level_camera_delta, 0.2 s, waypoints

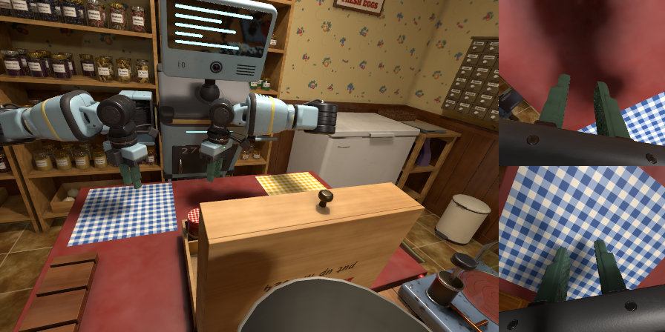R -297 389 595, 6 100 2, 90 -4 -44, 28. L -74 388 676, -7 100 -2, -43 -4 -90, 28. Base. Camera 468, 5 45 89, 99 -11 0

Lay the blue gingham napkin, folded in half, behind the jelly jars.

R498500501500500500500 L498499501500500500500 B484478500
